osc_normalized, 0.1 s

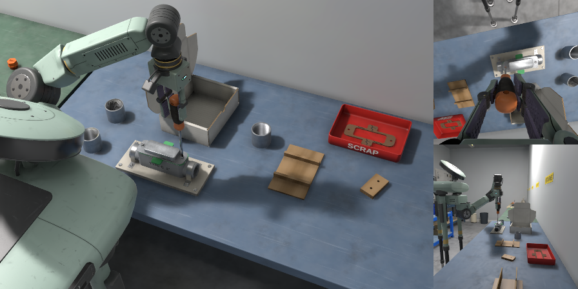R 571 -46 240, 0 -1 -100, 18 98 -1, 31. Base. Camera -342 -640 1249, 61 32 -72, 43 -90 -5

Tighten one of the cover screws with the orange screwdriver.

[0.004, -0.004, 0.000, -0.001, 0.001, -0.288, 1.00, 0.000, 0.000, 0.000]
